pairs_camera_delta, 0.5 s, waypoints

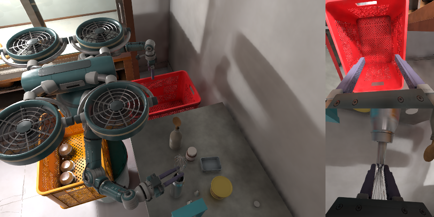R 69 270 911, 85 -36 38, -52 -68 52, 21. L -80 -244 1482, -1 61 80, -29 -76 58, 80. Camera 1192, 1 -61 -80

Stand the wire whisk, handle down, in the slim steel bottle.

R: position x=+0 y=+32 z=+42 rotation rx=-0.1 ry=-0.2 rz=+0.1 grip=-21 | L: position x=+0 y=+0 z=+0
